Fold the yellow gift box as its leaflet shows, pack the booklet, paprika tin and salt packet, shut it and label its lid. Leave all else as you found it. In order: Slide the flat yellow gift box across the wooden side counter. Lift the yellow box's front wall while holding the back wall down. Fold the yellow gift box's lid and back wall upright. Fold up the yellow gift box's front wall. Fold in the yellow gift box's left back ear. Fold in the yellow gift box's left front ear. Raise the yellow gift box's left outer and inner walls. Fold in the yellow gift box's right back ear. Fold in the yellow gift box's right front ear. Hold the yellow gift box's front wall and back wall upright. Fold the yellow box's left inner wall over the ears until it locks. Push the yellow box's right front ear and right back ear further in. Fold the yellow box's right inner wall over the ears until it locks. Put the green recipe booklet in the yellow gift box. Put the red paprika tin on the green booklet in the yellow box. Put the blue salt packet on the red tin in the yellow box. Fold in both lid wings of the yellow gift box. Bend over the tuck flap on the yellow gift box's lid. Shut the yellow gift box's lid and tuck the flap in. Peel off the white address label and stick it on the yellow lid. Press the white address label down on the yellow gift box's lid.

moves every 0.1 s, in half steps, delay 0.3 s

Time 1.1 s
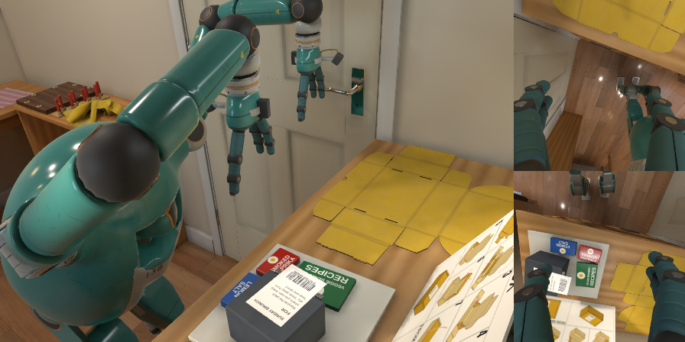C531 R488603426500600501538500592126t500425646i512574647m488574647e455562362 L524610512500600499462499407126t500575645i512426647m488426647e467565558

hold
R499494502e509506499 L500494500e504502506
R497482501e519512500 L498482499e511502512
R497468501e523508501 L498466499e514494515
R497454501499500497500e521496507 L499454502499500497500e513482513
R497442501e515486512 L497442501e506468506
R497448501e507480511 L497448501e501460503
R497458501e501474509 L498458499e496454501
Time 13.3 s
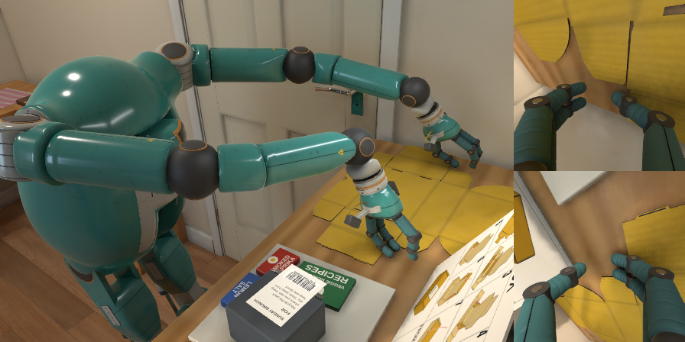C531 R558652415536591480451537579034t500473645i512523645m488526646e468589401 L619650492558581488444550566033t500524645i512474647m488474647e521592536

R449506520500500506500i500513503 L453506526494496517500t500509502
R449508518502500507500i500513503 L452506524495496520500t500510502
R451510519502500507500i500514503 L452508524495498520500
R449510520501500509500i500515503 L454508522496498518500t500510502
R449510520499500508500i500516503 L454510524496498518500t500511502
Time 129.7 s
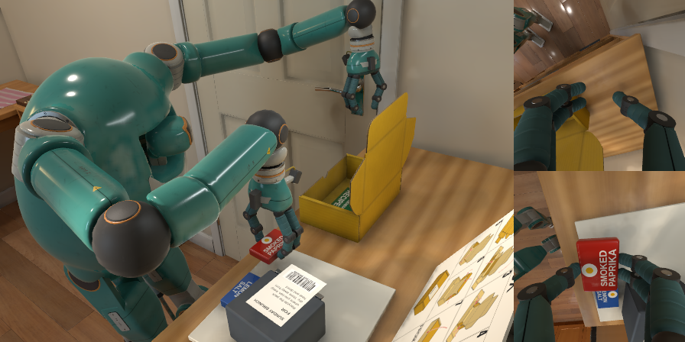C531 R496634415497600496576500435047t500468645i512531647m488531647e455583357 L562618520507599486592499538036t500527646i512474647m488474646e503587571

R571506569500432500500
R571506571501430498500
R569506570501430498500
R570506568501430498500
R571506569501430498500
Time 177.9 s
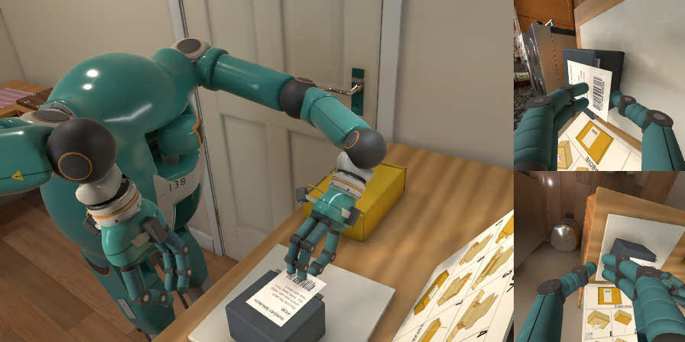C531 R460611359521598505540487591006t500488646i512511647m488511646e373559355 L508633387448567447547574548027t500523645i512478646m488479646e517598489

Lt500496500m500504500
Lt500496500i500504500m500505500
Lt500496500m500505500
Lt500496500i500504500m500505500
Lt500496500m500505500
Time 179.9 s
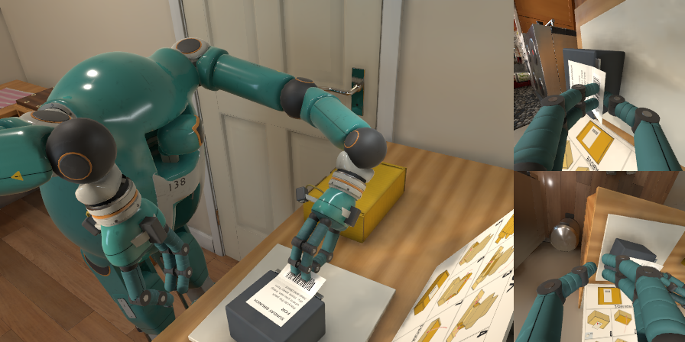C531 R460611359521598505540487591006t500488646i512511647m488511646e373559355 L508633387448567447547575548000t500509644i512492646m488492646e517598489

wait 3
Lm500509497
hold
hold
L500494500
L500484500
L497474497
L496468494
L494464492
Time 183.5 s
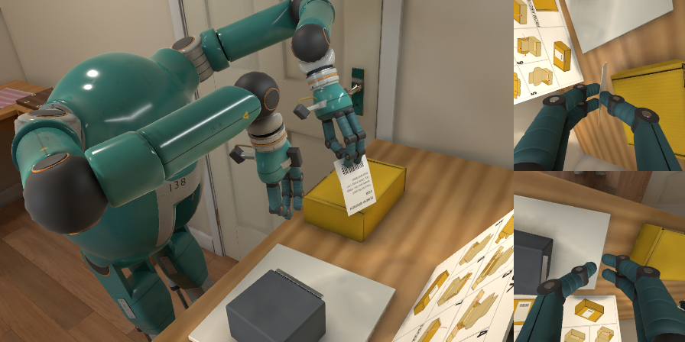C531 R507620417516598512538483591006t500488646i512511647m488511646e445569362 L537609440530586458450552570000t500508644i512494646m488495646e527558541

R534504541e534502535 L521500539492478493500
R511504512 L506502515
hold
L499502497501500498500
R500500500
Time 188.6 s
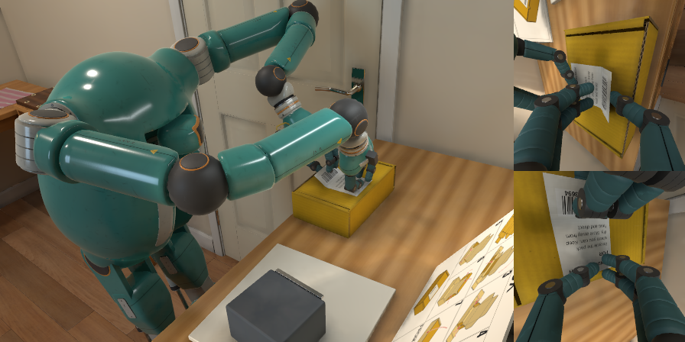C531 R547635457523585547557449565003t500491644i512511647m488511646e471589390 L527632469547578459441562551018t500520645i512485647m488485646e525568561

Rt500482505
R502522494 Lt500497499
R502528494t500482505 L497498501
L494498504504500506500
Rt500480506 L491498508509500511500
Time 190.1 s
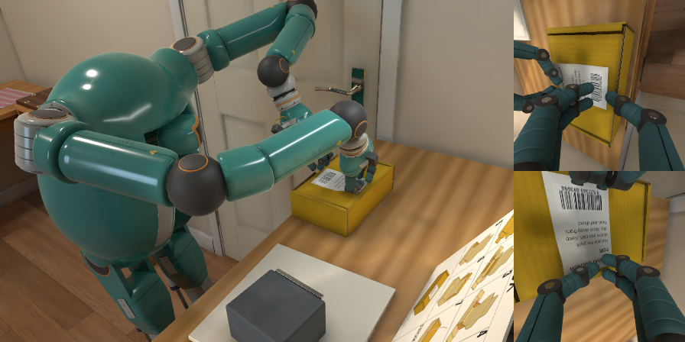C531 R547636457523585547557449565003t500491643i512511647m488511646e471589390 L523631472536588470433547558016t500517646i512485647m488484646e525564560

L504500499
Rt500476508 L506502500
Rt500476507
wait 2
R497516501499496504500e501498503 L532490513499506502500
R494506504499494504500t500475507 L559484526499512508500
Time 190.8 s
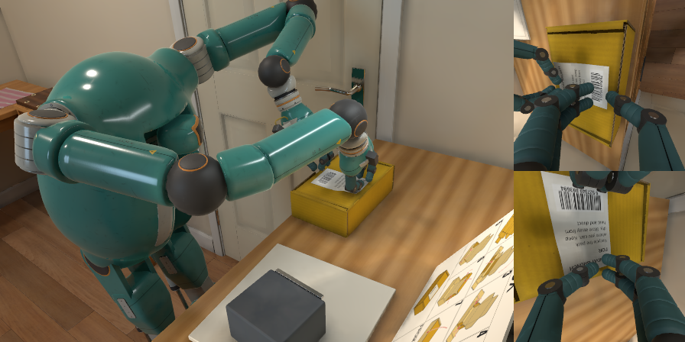C531 R547635457523585547557449565003t500491644i512511647m488511646e471589390 L524632472536588470433547558016t500517646i512485647m488484646e525564560

L569490528499524516500
R493510502t500478505 L566500518496538524500
Rt500481504 L565502514492544525500
Rt500482504 L564502511488546523500
R490516503497500503500t500484503 L562508511485548520500e508538501
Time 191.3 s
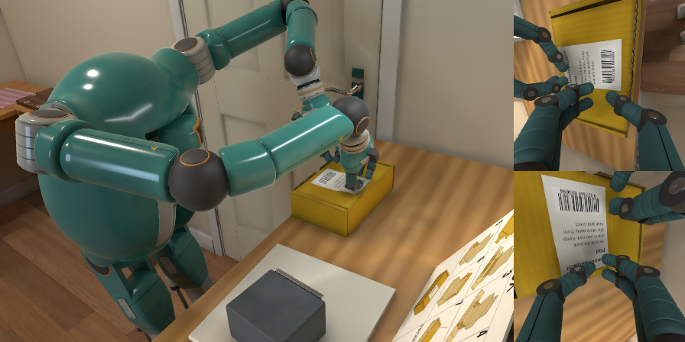C531 R547634457522585547555449566009t500485647i512511647m488511646e471588391 L537630477520591463439541568016t500517646i512485647m488484646e519564572

R479516512495500502500t500485503 L556514509483546518500
R469516521492502504500t500486503 L542522508485536514500
R466516524492502504500t500488503 L522528503489520507500
R466516526492502504500t500489503 L506528502
R465516528492502504500t500490503
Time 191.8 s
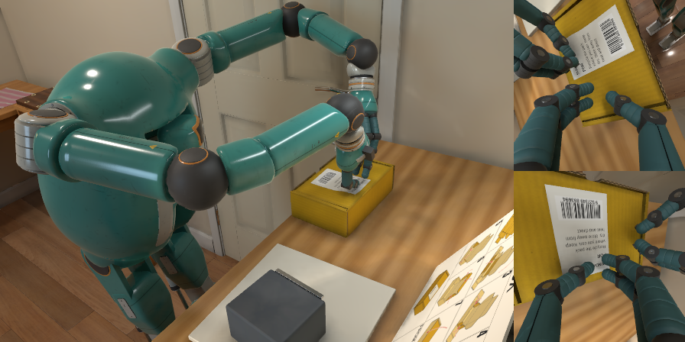C531 R544634460522587544556452567010t500484646i512511647m488511646e471586390 L552632479486585450463542583016t500517646i512485647m488484646e521573572

R467516527492502504500t500491503
R470516526494502504500t500492503
R470514526494502504500t500492503 Lt500504501
R467514527492500504500t500493503 Lt500505502
R467514527493500502500
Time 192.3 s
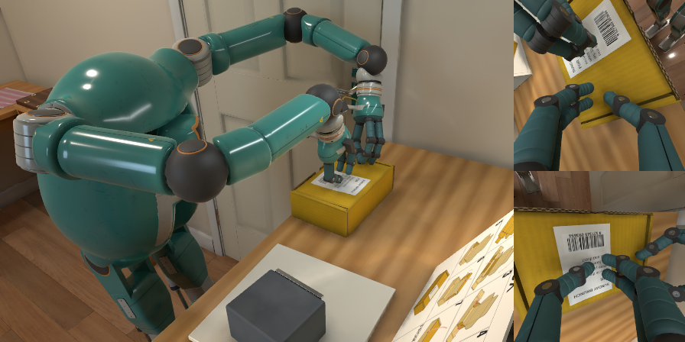C531 R536635466522590537558457569009t500485646i512511647m488511646e471583391 L553634479484584449465544583013t500514644i512485647m488484646e521575572

R467512527493502502500t500493502e506486513 Lt500506502
R474508521492502504500t500484502i500507500m500508500
R488500511494500506500t500474500i500516499m500516500 Lt500507503
R499492504490500509500t500473500i500515500
R503488499488500511500t500476499 Lt500508503
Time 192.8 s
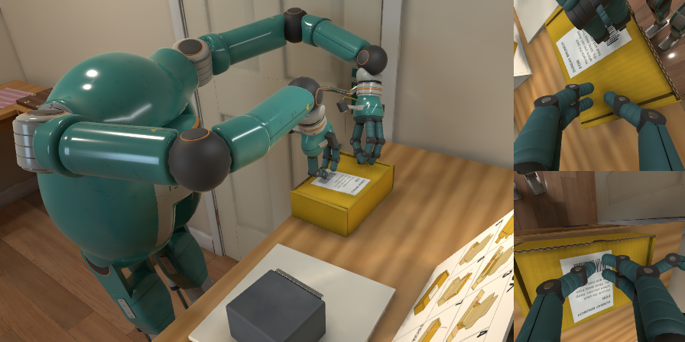C531 R528635473522593531559462571009t500485646i512512647m488512646e473579394 L553634479484584449465544583013t500515644i512485647m488484646e522575572

R503490497483500511500t500485499m500505500
R504494495480502514500t500501500 Lt500508503
R502500494478502516500t500511500
R502504494476500515500t500514500 Lt500508503
R504508495478500514500t500510500
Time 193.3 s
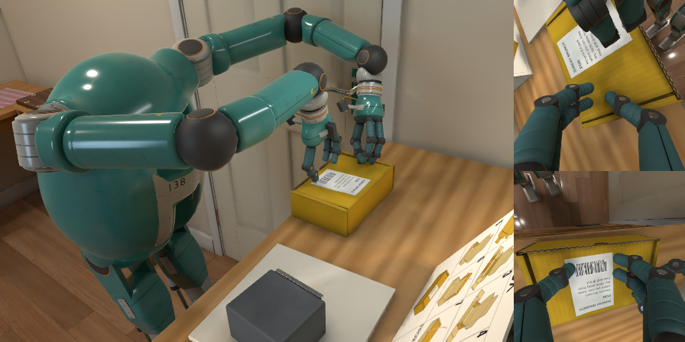C531 R528633472512598518562478575052t500457645i512527647m488527646e476575403 L553634479484584448465544583014t500516645i512485647m488484646e522575572

R504512495482500511500 Lt500508503
R504512495487500508500
Rt500501500 Lt500509503
hold
hold
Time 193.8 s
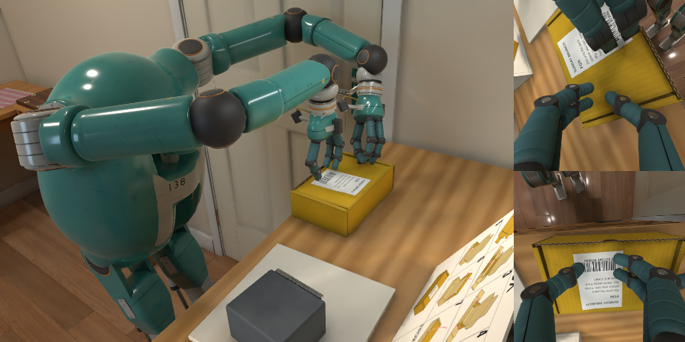C531 R528635470500600501564499577039t500471645i512527647m488527646e479573415 L553634479484584448465544583014t500516645i512485647m488484646e522575572

hold
hold
R502502501
R504504501 Lt500510502
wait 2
R500500500 Lt500510503
R500502500
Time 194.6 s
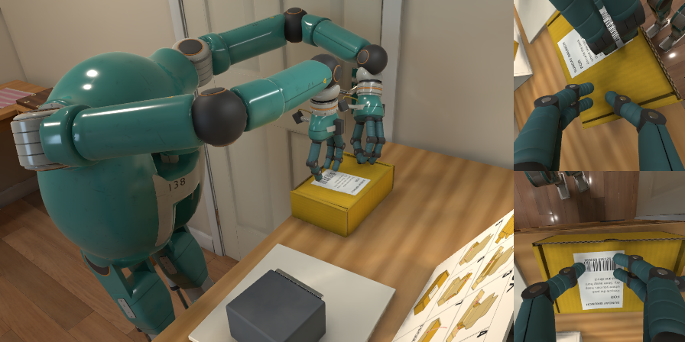C531 R528635470500600500564500577038t500472645i512527647m488527646e479574416 L553634479484584448465544583015t500517645i512485647m488484646e522575572

R502508501
R502516501
R500516500
R500512500
hold
R503510499
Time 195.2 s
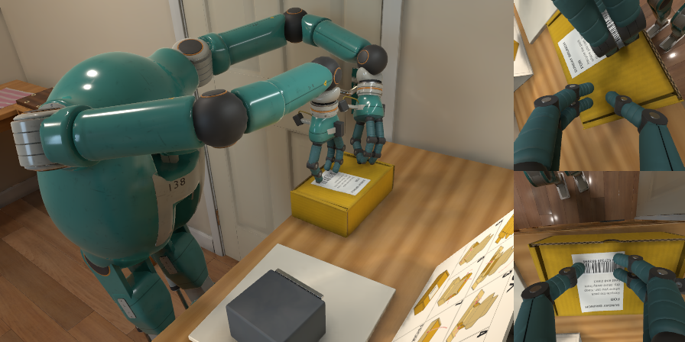C531 R529637471500600500564500577038t500472645i512527647m488527646e479574416 L553633479485584448465544583015t500517645i512485647m488484646e522575572

R512508489
R522508480
R529508472m500501501
R531506472 Lt500509503
R531506472i500501500
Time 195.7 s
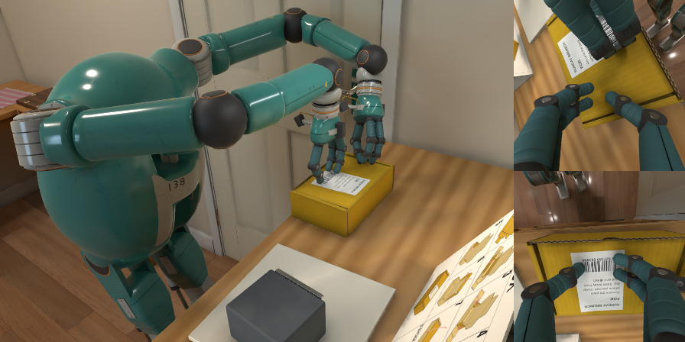C531 R530637469500600501564500577037t500472645i512527646m488527646e479575416 L553634479485584448465544583015t500517645i512485647m488484646e522575572

R531508472
R531508472t500500501
R531508472
R531508471m500502502
R531508472
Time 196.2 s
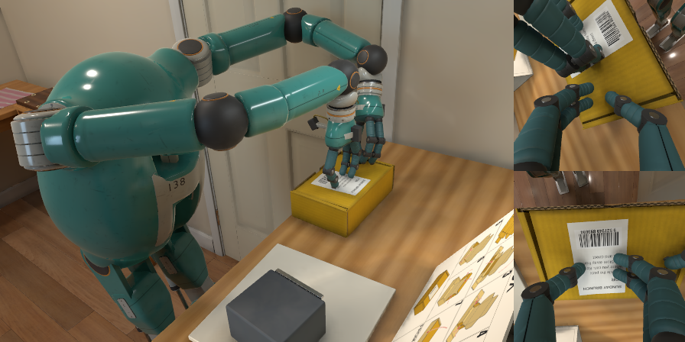C531 R538636462500600501564499577037t500472645i512527647m488526646e479576417 L553634479485584448465544583015t500516645i512485647m488484646e522575572

R521508482t500499500 Lt500509504
R510510491
Rm500503501
Rt500499500
R502508494m500504501 Lt500510503
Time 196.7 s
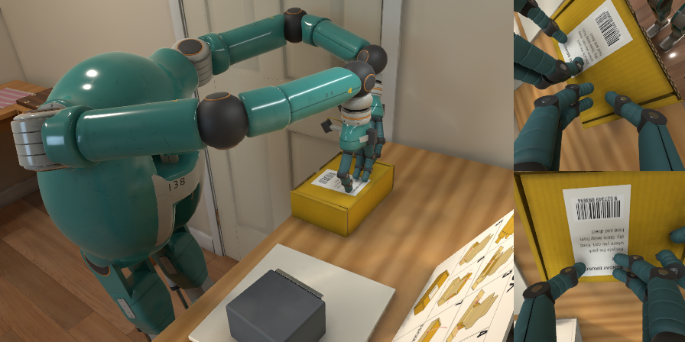C531 R543636458500600501564499577037t500472646i512527647m488526647e479577419 L553634479485584448465544583014t500516646i512485647m488484646e522575572

R500486494
R496458488t500496500i500503500m500507501 L500510500t500510502
R474434470t500488500i500511500m500512500 L501486503
R446426448i500511500m500510499e475448407 L502458505t500512502i500497500m500498500
R424434432501500498500i500509500 L508438509t500513500i500489500m500489500
R411450427502498494500 L512436515503502499500t500509498i500485500m500485500
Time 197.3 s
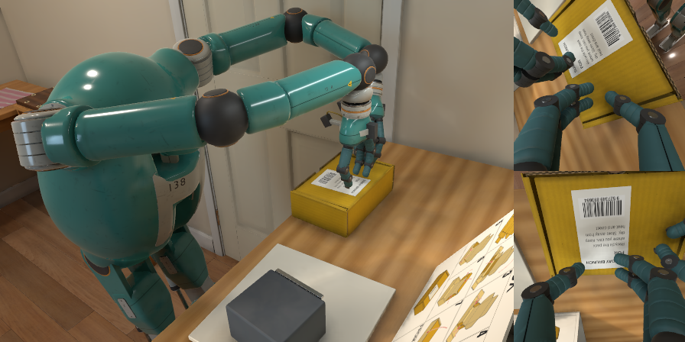C531 R541628454500600500564500577046t500468646i512530647m488532648e478572414 L553632480484584449465544583019t500521647i512485647m488484646e522575572

R405466425504496493500 L521440520506506496500t500505498
R403474424504496495500 L528444524508512490500
R403478424504496495500e416486395 L533450528513518486500e503472484
R403478426504494493500e405486402 L536454531519522481500
R401478426504494493500e395490411 L538458530522526480500
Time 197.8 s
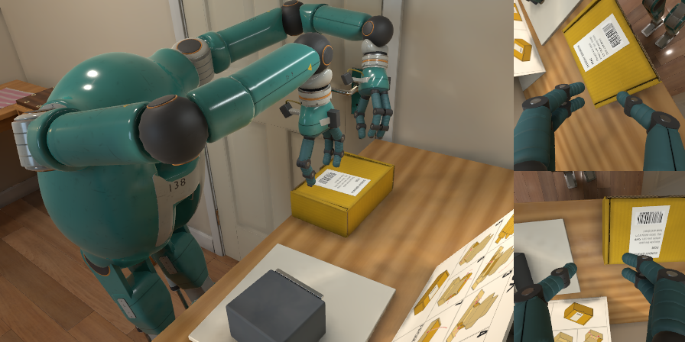C531 R517614435507600502562494578062t500460646i512539647m488539647e462564381 L558615484486587452471543586045t500533646i512470647m488470646e521569572

R406478428504496493500 L540462531522526480500
R440488454 L525476519515516488500
R478500484 L508496507
L503504503
hold
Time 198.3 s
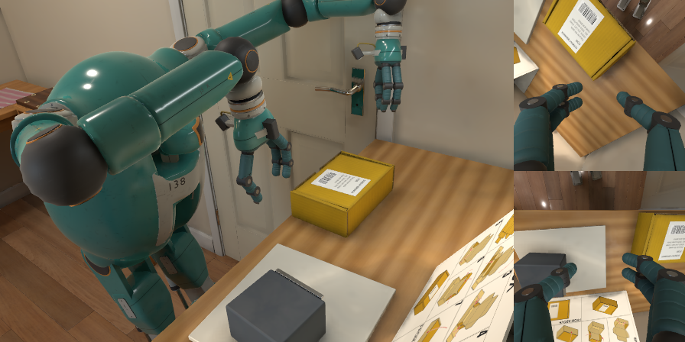C531 R493608417515599505558487580062t500460646i512539647m488539647e437561359 L567604492493595469496530595046t500533646i512469647m488469646e522562565

L500500500
hold
R499500497 L499502497
L498504499
L498502499
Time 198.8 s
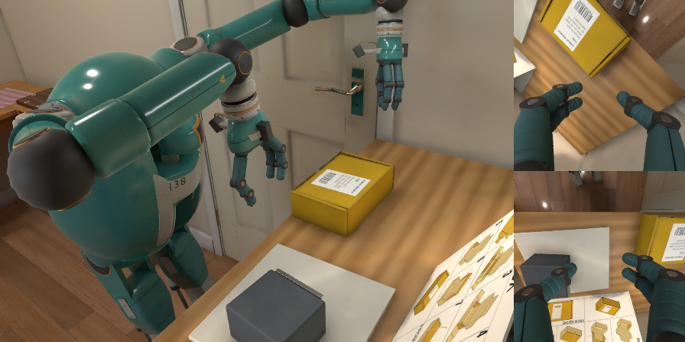C531 R493608417514599505558488581062t500460646i512539647m488539647e436561359 L567605492493595470496530595046t500533646i512469647m488469646e522562565

R498502499
hold
hold
hold
hold
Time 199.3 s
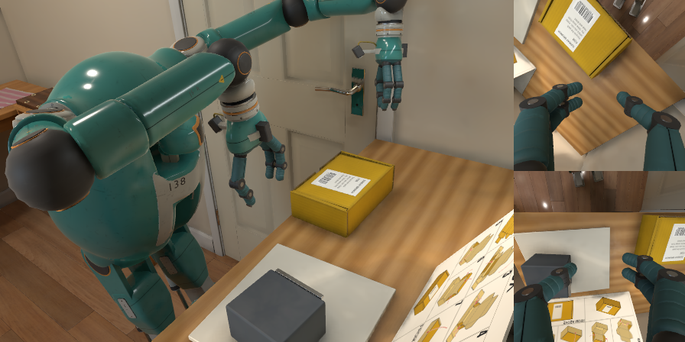C531 R493608417514599505558488581062t500460646i512539647m488539647e436561359 L567605492493595470496530595046t500533646i512469647m488469646e522562565

hold
hold
hold
hold
hold
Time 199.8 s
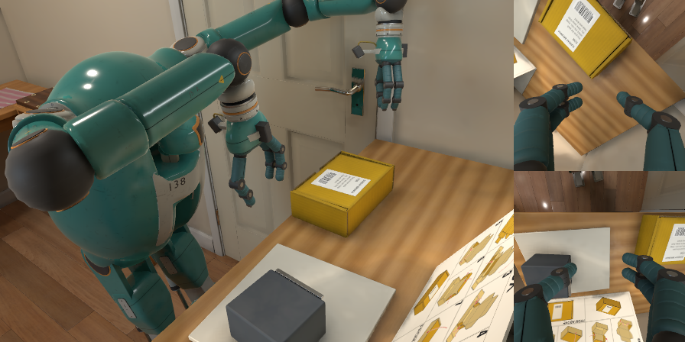C531 R493608417514599505558488581062t500460646i512539647m488539647e436561359 L567605492493595470496530595046t500533646i512469647m488469646e522562565

hold
hold
hold
hold
hold
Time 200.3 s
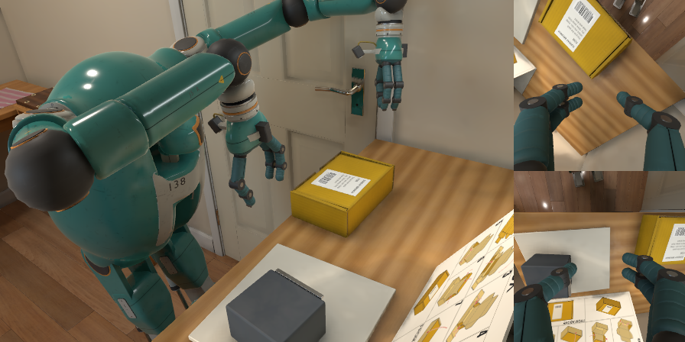C531 R493608417514599505558488581062t500460646i512539647m488539647e436561359 L567605492493595470496530595046t500533646i512469647m488469646e522562565

done
